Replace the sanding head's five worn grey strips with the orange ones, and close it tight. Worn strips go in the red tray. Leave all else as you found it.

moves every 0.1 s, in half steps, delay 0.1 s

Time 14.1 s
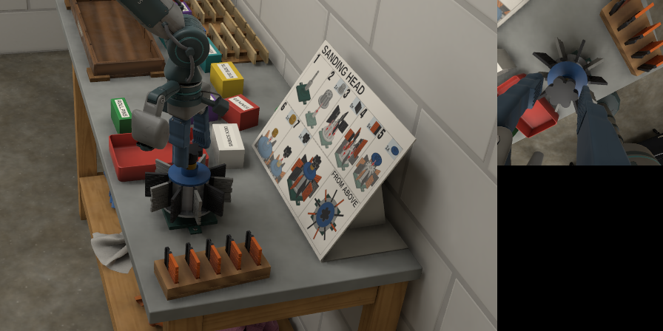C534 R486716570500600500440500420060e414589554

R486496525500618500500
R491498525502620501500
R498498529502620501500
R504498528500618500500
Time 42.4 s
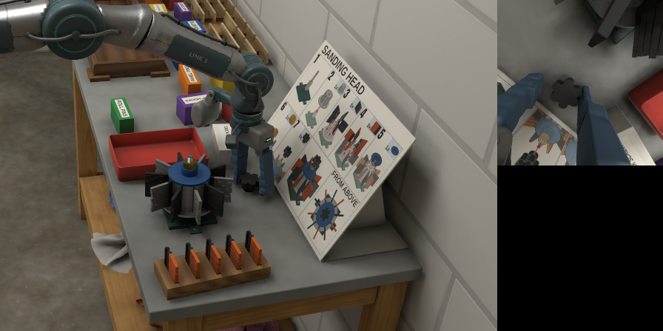C534 R517748603500600500424500565060e434646573

hold
hold
hold
R496496495
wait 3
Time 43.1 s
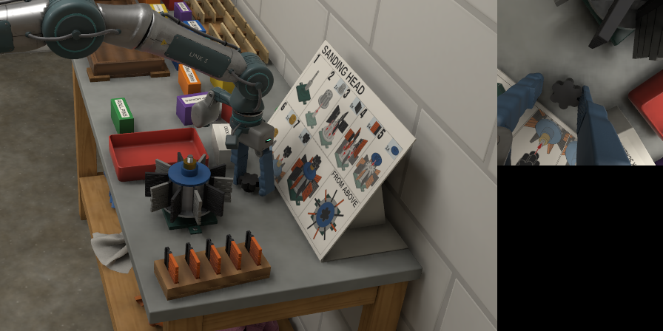C534 R517748603500600500424500565060e434645573

R493480501
R491458502
R494438502
R494430500
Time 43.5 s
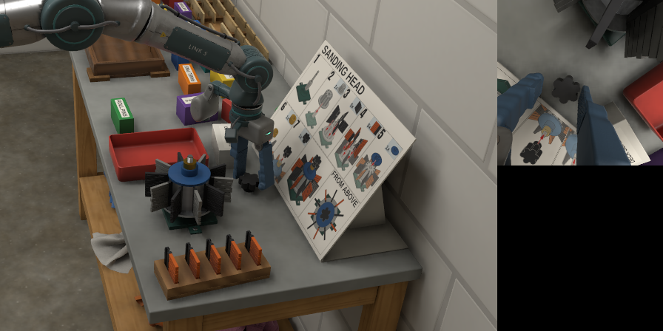C534 R517743603500600500424500565060e434641573

R496426498
R493424495500498500500
R485424486500486500500
R471428472500468503486
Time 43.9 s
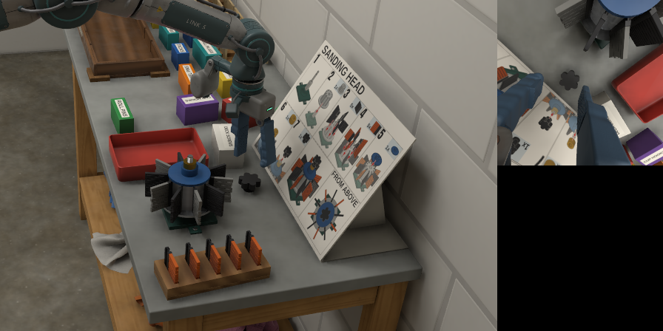C534 R516728603501600500423501564060e432631572

R451440452500444503500
R436452437498424501500
R426458428500412500500
R424460427501410502500
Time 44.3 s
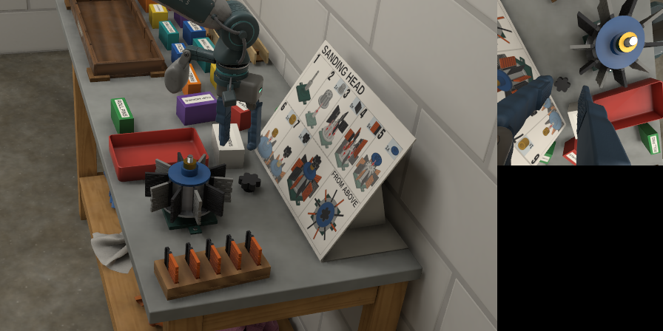C534 R506717593501600500403501525046e425611567

R425462427498410502500
R428466428498412502500
R435486437498422502500
R446510446497436501500
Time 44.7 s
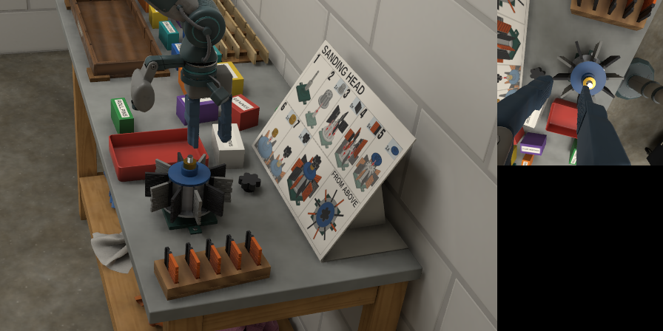C534 R491710578501600501408501462046e415592558

R468538471499462502500
R488552490499486502500
R498554499
R502544501
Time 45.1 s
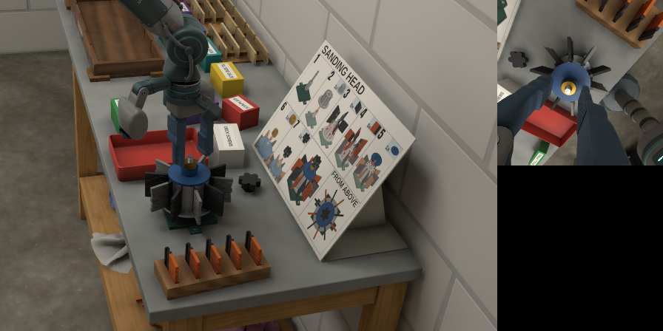C534 R486718572500600500419500441046e414590555

R499530502500500500500
R500518503500500500460
R500506503500500500460
R499500502500500500460
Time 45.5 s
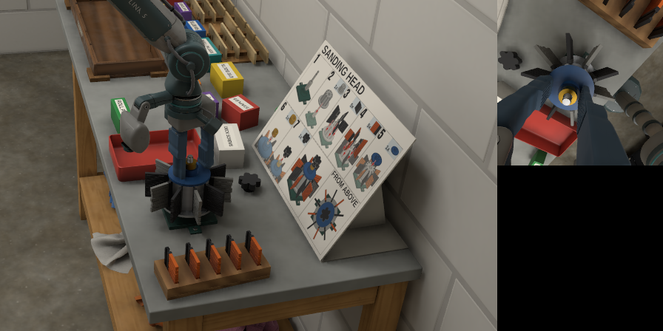C534 R487724573500600500419500441046e418594556

R498498499500500500460
R497500498500500500490
R497500498500500500490
R496500499500500500490
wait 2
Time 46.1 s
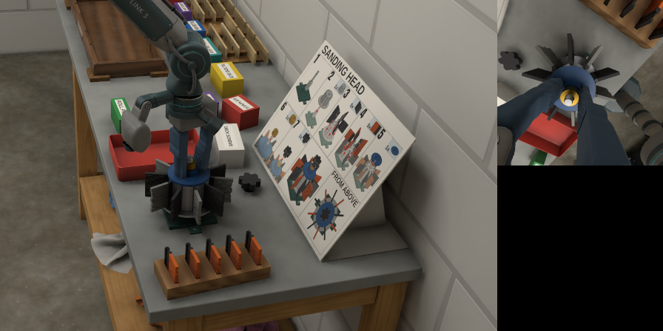C534 R487724573500600500419499441030e418594557

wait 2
R497482498
R497464498
R496446499
R496442499
R496438499
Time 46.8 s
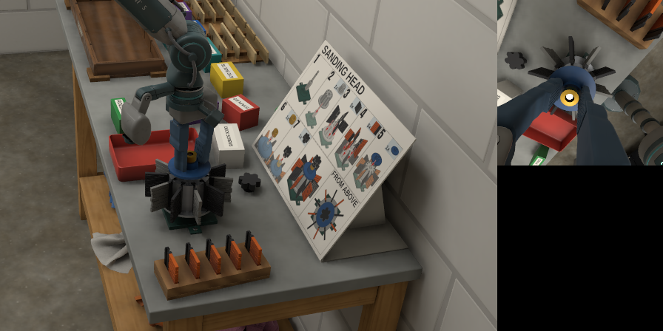C534 R487719573500600500419500441030e415591556

R500440497500498500500
R519450494501492498500
R543466489500484500500
R569496483500474500500
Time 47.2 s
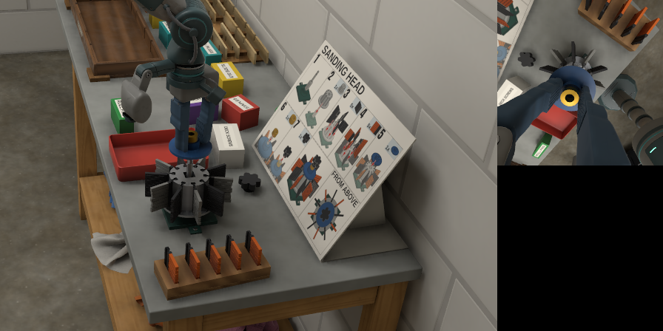C534 R488707572500600500421500439030e412587555

R586524481500466500500
R594538478500464500500
R594540478500464497500
R590538478499464496500
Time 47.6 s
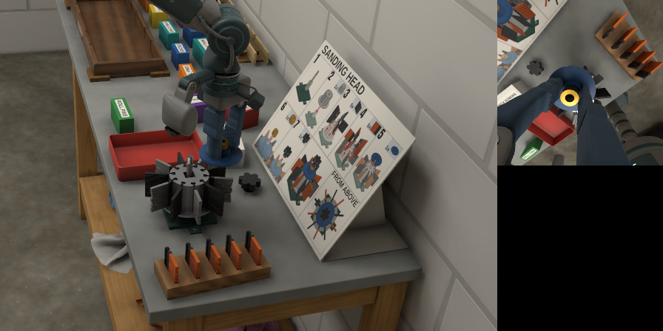C534 R505710569498600500436499423030e423600553

R585542478499466496500
R568556484501474497500
R544572490501484497500
R521576497501492497500
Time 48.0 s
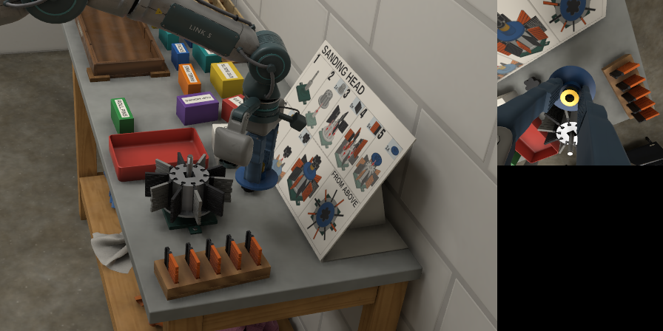C534 R523721564499600500456499410030e434622552

R504572500
R498566501
R496560502
R498552501
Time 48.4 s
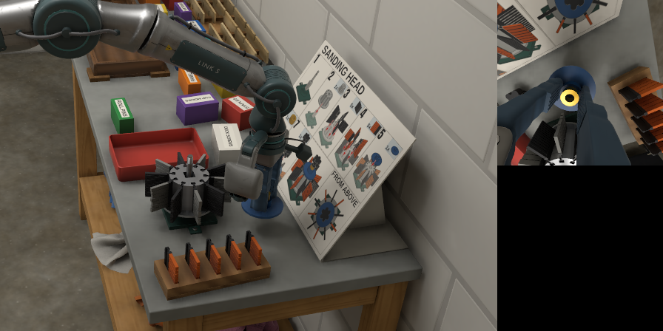C534 R526737564499600500459500409030e438635551

R496544502
R496530502
R496518502499500498515
hold
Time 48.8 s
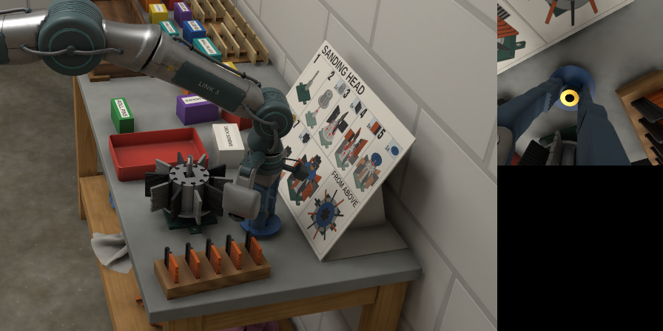C534 R526747564500600500459500409030e439642552

R496500500
hold
hold
hold
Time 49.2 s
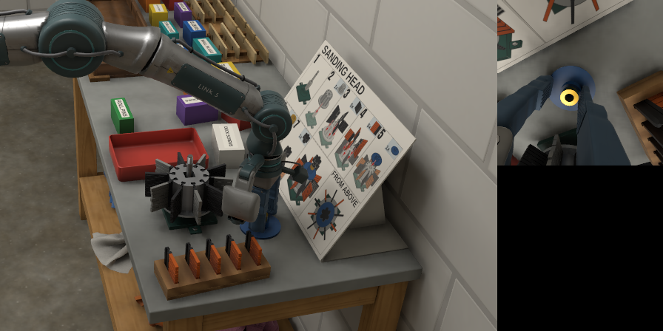C534 R526748564500600500459500409045e439643552

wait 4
R496496502
hold
hold
hold
R495478498
R494456496
R494434496
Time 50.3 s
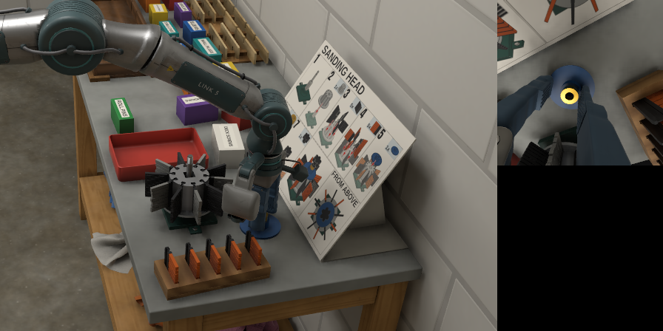C534 R526745564500600500459500409045e439642552

R495428498
R496422500
R496422502
R495422502
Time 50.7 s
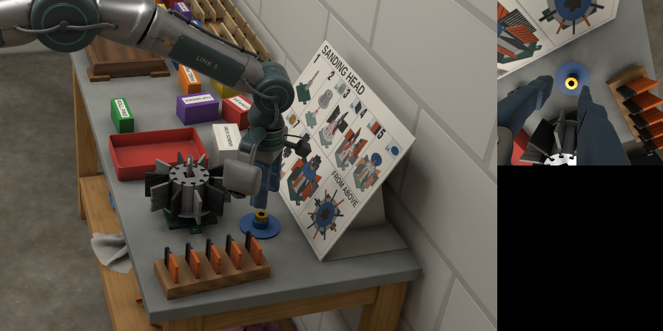C534 R526731563500600500459500409045e437631551

R488424503501500502471
R468430512500504500500
R442442523500508500500
R415458536500510500500
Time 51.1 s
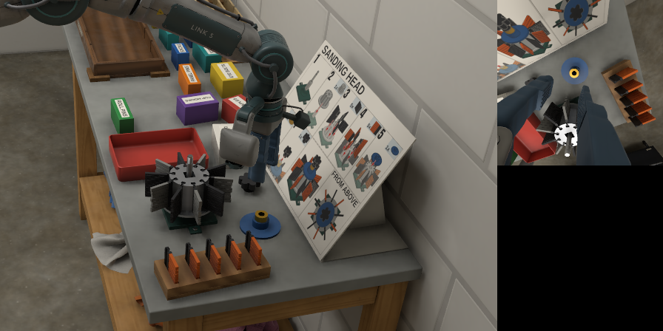C534 R522716565500600500457500409039e433620551

R401474543501510502500
R395482546499512503500
R395484546499512503500
R394484545500512500500
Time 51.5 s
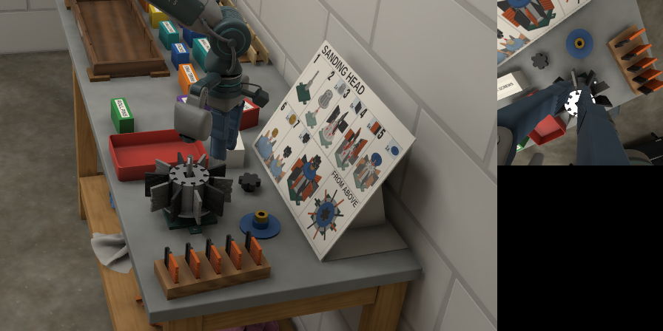C534 R502711573500600500450500413016e422599555

R395484543500512500500
R397490542501512502500
R405504540499512503500
R434538528499508503500
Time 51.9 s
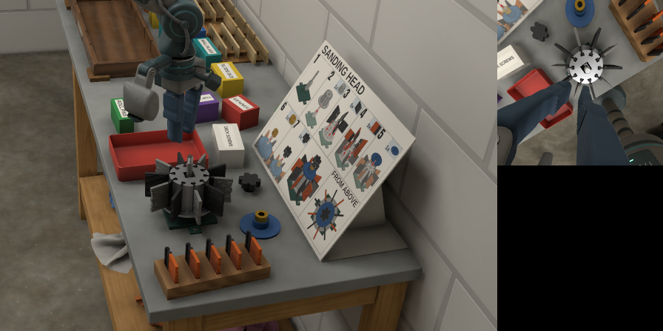C534 R481709582501600500442501418016e409585559

R469568515
R490578503
R498566501
R498556501
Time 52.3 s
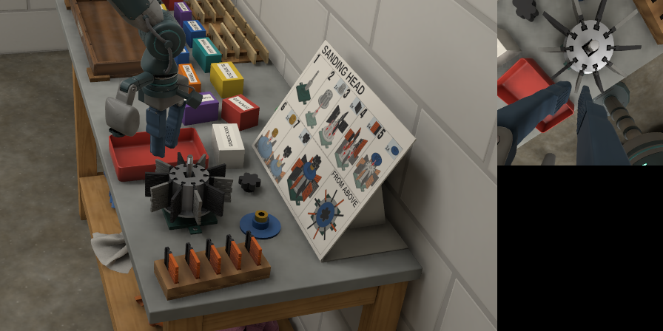C534 R474723585500600499440499420016e410588563

R500552503
R501542502
R501530502
R500514500
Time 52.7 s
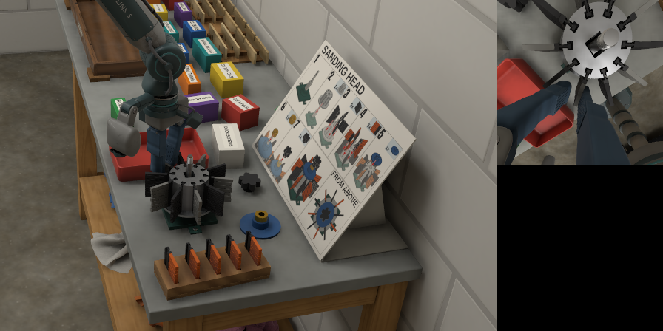C534 R475733586500600499440499420016e415594565

hold
hold
R497496500500500500483
hold
hold
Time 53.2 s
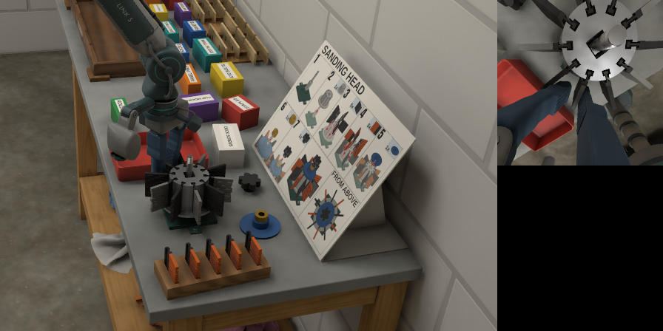C534 R475734586500600500440500420016e416596565

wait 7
R499498498
R500498497
hold
hold
hold
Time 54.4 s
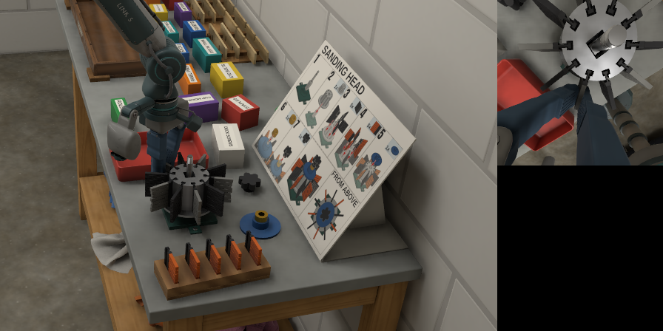C534 R475734586500600499440499420004e416596565

R499478498
R499454498
R499436498
R499432498
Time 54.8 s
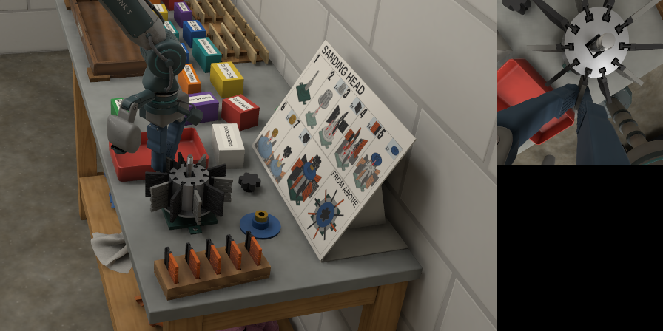C534 R475729586500600500440500420004e415593565

R499430498
R497432502500506500500
R492440516500526500500
R485452534500552500500
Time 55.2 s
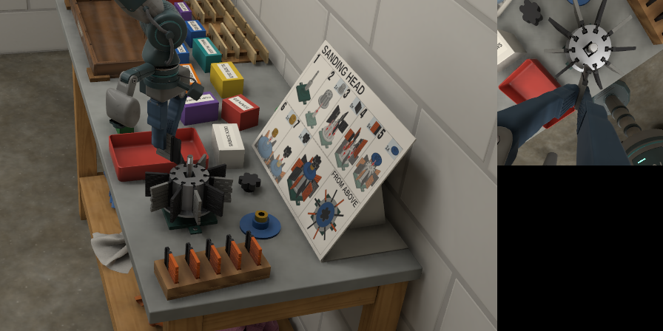C534 R475715586500600500438500422004e409586563

R479476552500578500500
R473498565500598500500
R469512571503606499500
R470510572503608499500
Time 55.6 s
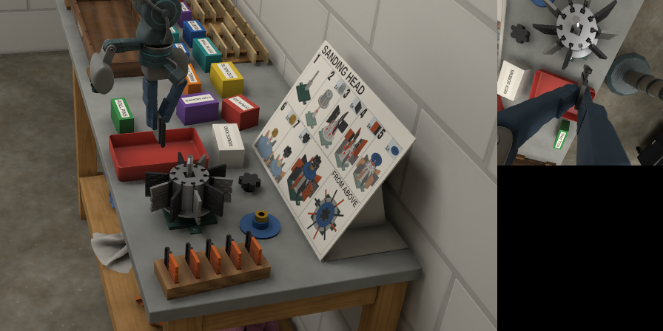C534 R470711598500600499404500471004e404584567

R469508569502610500500
R472510570502610500500
R471510571502608500500
R471512571502608499500
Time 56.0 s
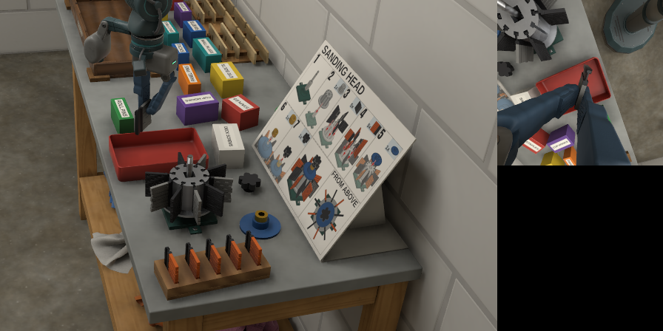C534 R465714613500600499412500548004e403586575

R471516565502604499500
R476524558501592499500
R484534538503560499500
R492540516503528499500
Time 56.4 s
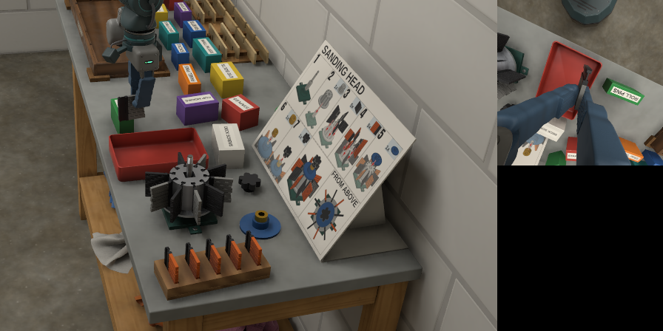C534 R459719626500600499464501593004e401589583

R497526501503510499500
hold
R497496497
hold
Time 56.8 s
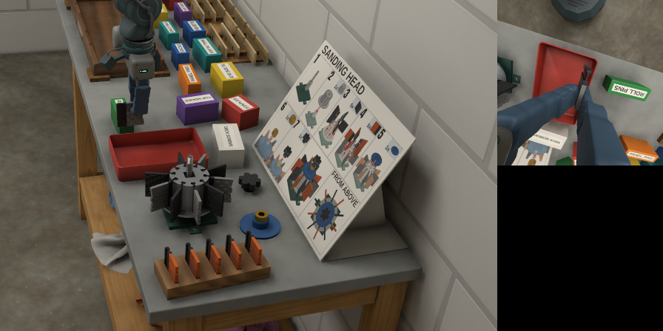C534 R459724628500600500471500596004e403593586

hold
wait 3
R499496496
hold
hold
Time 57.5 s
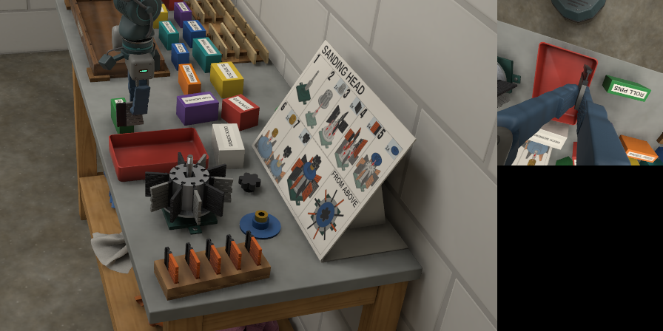C534 R459724627500600500470500596004e403592586

R499498497
hold
R499500497
R501514498
R503530499
R503546499
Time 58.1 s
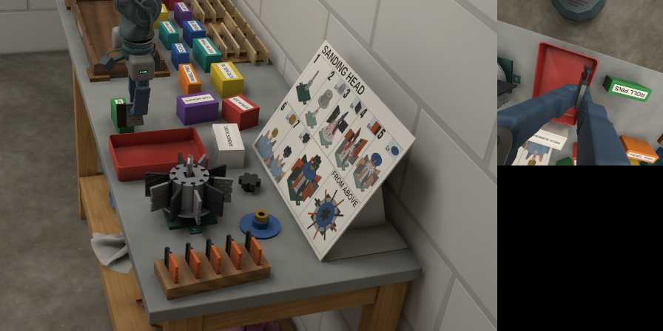C534 R459725627500600500470500596004e403593586

R503552499
R501556496
R499552497
R499540497
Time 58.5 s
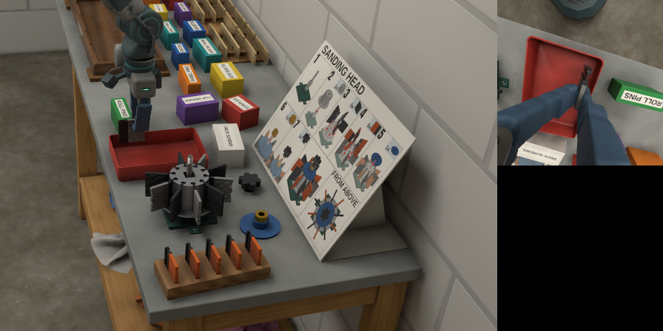C534 R460736627500600500471500596004e407600589

R499524497500500500511
R499510497
hold
hold
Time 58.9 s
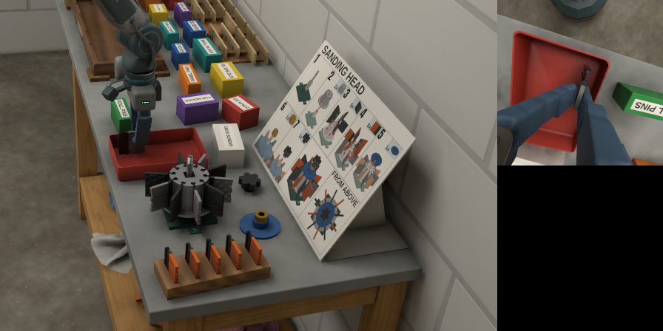C534 R460742627500600499471500596015e410604590

hold
hold
R497476501
R497456503
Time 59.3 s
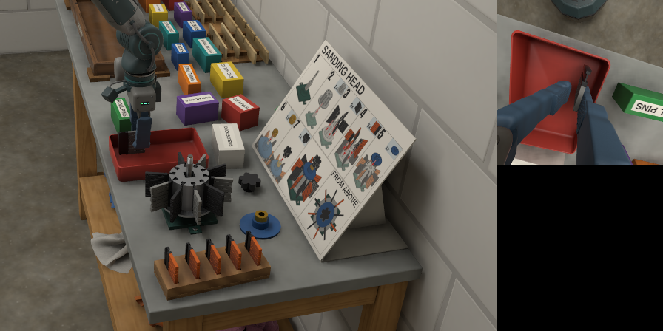C534 R460743627500600500471500596017e410604590

R497436503
R497430497
R500424494500502500500
R502426486499506502500
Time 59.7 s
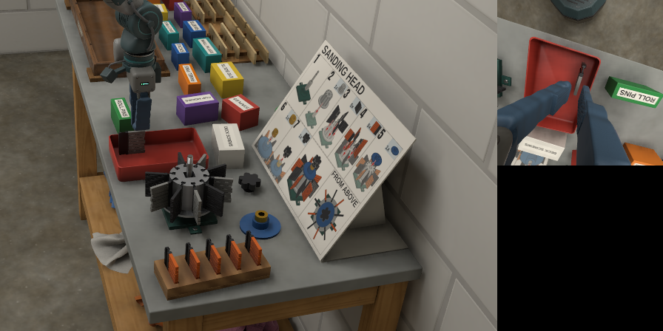C534 R459730628500600500471500596017e406597588

R509442457499516502500
R518462426500528500500
R525482401500536500500
R527492393500540500500
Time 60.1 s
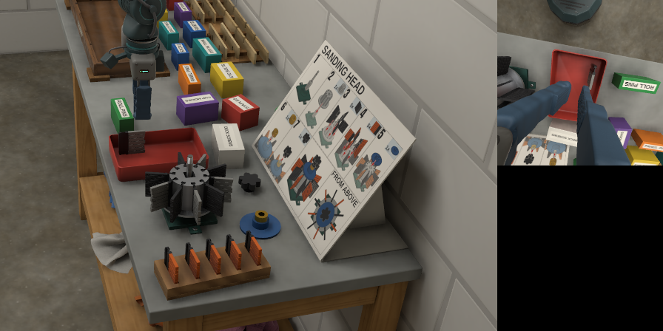C534 R462719618500600500485500599017e403589581

R525498392500542500500
R525500393500542500500
R527498393498540500500
R527498393498540500500
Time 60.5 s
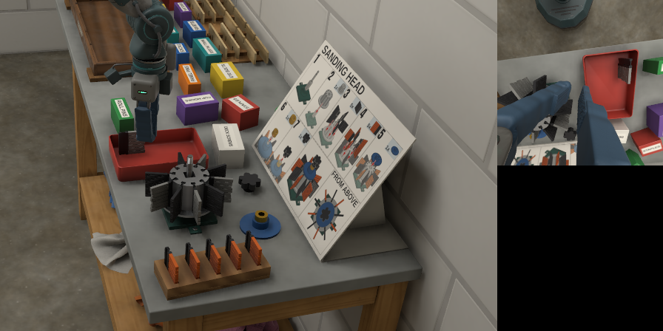C534 R468719596499600501515499599017e406586569

R527498391500540498500
R526500392500540498500
R525498392498540501500
R526498393498542501500
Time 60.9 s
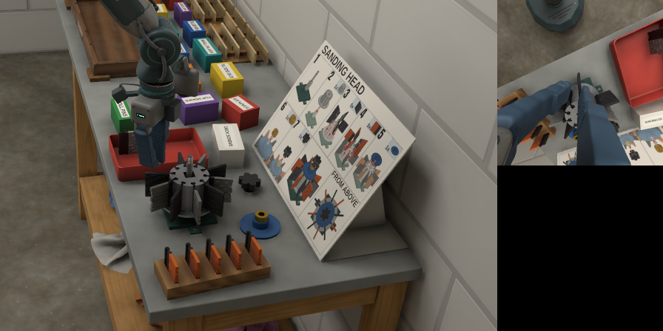C534 R474720573500600501543499590017e409585557

R527498394497542499500
R526500394497540499500
R526500394499540498500
R526498394499540498500
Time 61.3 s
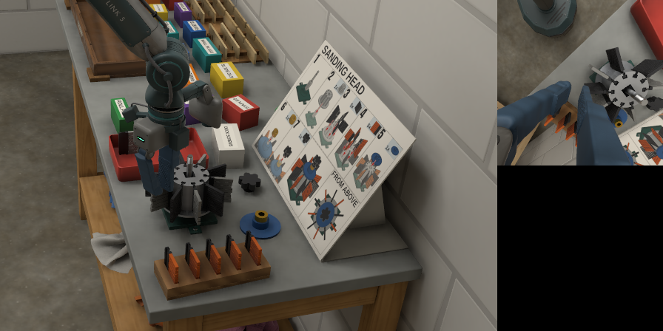C534 R480720551499600500568500573017e413586546

R525496394499542499500
R526498398497540500500
R526508402497538500500
R522518412498534499500
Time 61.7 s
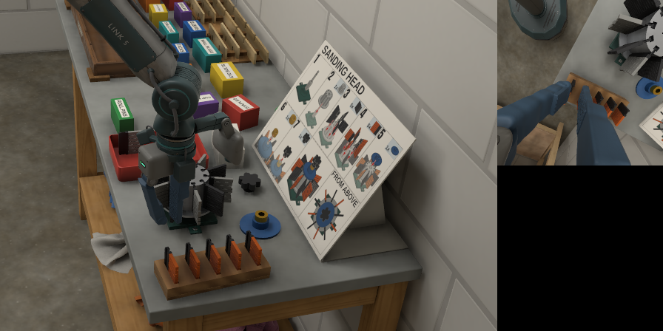C534 R486720529499600500586500550017e416589534

R513528443498522499500
R505532476498510499500
R500524496
hold
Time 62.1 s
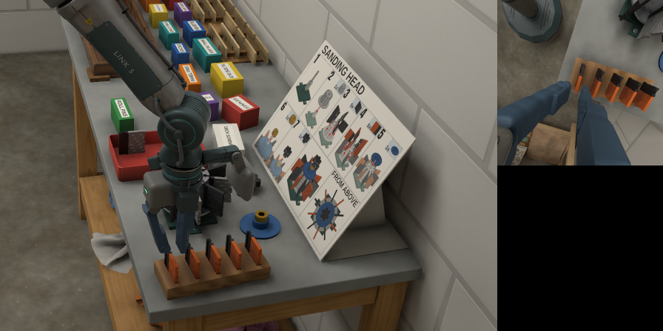C534 R489727518499600500593501537017e420595527

hold
hold
hold
hold
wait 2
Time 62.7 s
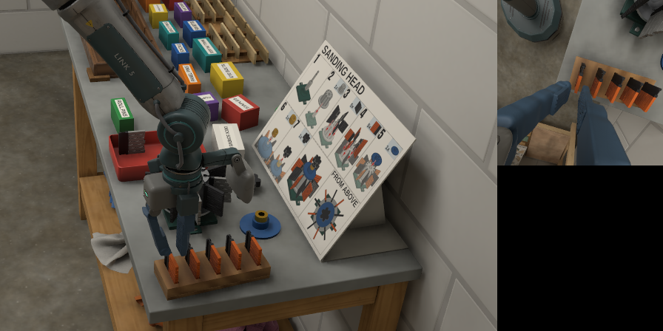C534 R489727518499600500593501538017e420596527

R497498503
R496498505
R496496505
R497496503
hold
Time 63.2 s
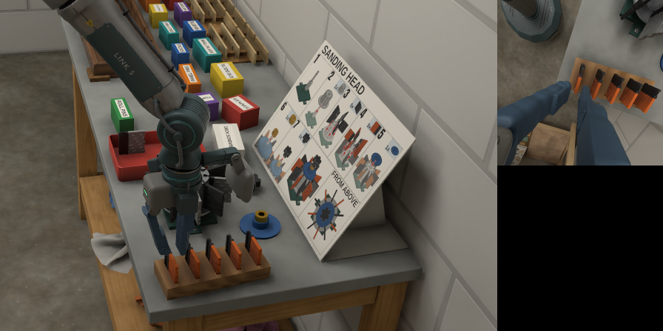C534 R489727519499600500593501538017e420595528

hold
R500508500
R500520500501500498500
R500532500
R498538499
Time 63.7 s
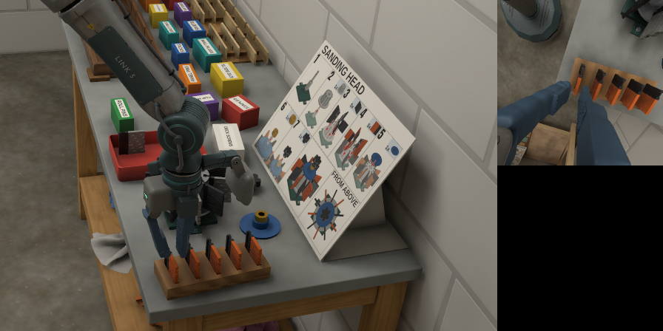C534 R489729518500600500593500538017e421597527

R494542500
R494538500
R494528500
R496518500
